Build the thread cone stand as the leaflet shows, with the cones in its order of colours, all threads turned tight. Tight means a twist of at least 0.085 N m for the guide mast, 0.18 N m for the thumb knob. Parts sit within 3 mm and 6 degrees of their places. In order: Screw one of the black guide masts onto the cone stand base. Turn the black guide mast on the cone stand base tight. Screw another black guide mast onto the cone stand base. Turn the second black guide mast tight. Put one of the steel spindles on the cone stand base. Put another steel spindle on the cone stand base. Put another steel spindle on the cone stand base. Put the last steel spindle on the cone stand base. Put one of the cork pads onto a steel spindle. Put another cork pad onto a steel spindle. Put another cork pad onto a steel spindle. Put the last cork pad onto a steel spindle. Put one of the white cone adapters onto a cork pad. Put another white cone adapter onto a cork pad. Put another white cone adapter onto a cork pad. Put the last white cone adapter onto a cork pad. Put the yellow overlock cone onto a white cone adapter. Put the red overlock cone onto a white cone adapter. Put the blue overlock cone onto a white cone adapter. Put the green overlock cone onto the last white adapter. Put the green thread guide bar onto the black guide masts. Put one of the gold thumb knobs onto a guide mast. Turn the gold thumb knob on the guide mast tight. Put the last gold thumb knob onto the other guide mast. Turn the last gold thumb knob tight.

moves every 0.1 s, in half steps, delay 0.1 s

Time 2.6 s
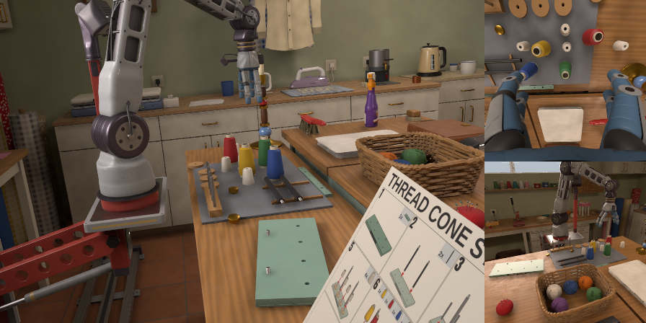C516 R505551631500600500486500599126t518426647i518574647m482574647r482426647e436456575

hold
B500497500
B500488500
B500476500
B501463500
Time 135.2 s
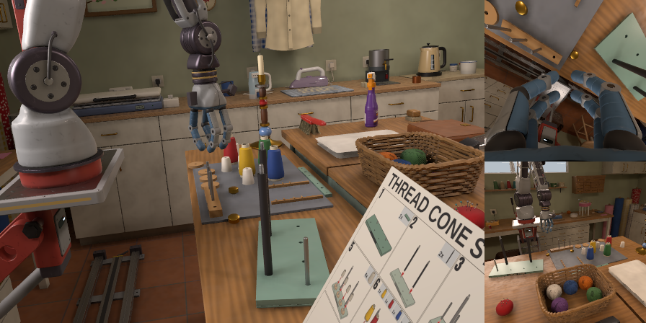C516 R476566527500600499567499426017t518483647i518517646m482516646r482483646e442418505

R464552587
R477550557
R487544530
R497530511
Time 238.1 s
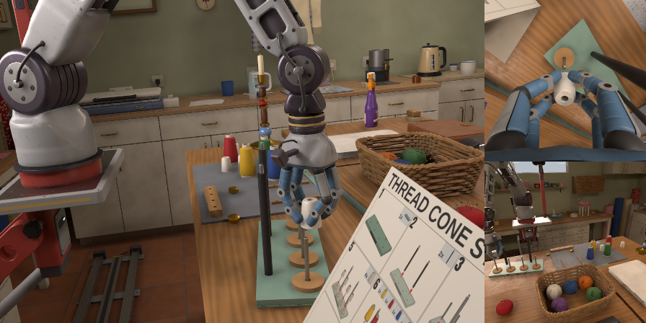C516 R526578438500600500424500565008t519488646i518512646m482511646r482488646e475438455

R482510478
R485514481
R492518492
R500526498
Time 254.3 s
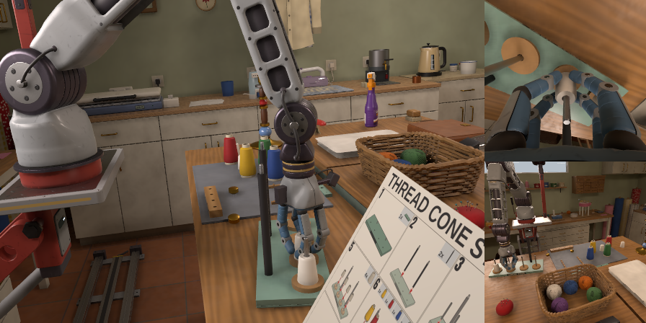C516 R524602455500600500548500413009t519488646i518514646m482513646r482489646e489452462

Rt500499500i500501500m500501500r500499500
hold
Rt500499500i500501500m500501500r500499500
Rt500499500m500501500
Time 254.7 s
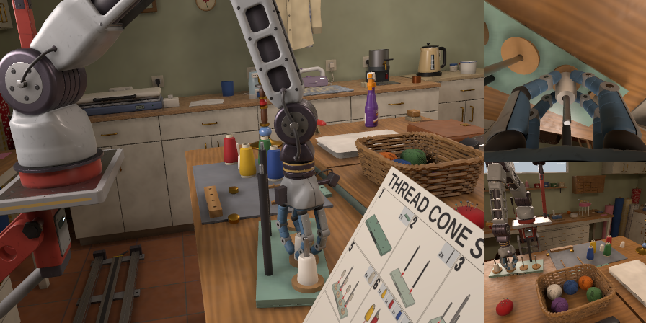C516 R524602455500600500548500413013t519487646i518515646m482515646r482487646e489452462

R500498500t500495500i500505500m500505500r500495500
R500490500t500489500i500510500m500511500r500488500
R500466500t500488500i500513499m500513500r500486499
R500440500t500493500i500507500m500507500r500491500
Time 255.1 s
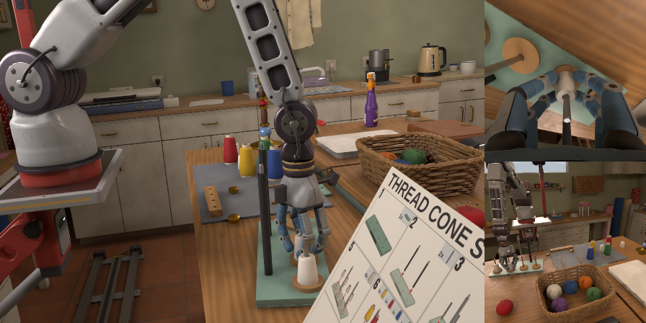C516 R524600455500600500548500413031t519477646i518524646m482523646r482478646e487450462

R500408500i500502500
R500388502r500500501
R498374509500498500500
R498374517500494500500
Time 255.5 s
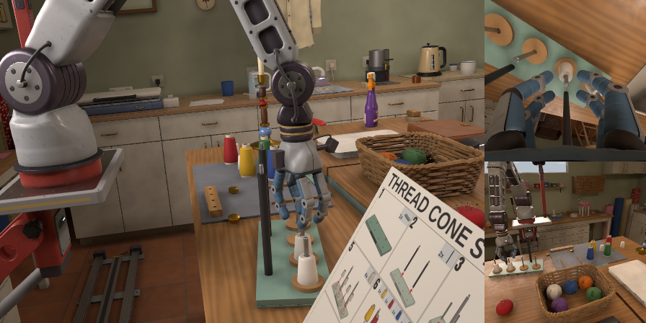C516 R524576457500600500549500413036t519474646i518526646m482526646r482474647e475436465

R495380530500488500500t500500501
R493390545500482500500
R489404565500474502500
R487418581500468502500
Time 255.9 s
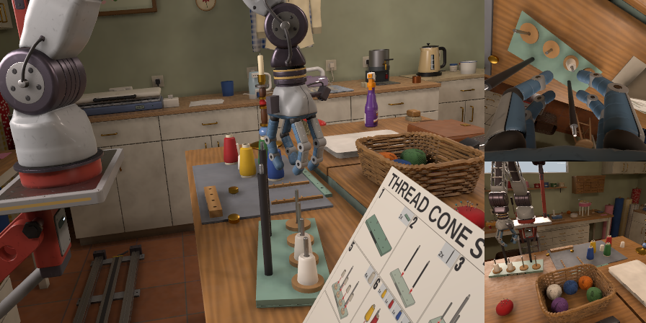C516 R523556465501600500559499419036t519474647i518526646m482526646r482475647e459423472

R484436599500462502500
R480450610500458500500
R480468618500454500500
R480482625500452500500
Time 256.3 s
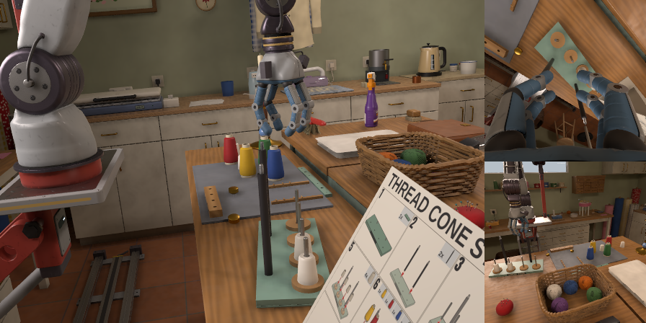C516 R519545486501600499579499439036t519474647i518526646m482526646r482475647e450418482

R479498629500452502500
R479508631502452501500
R479520631502452501500
R479526631502452500500
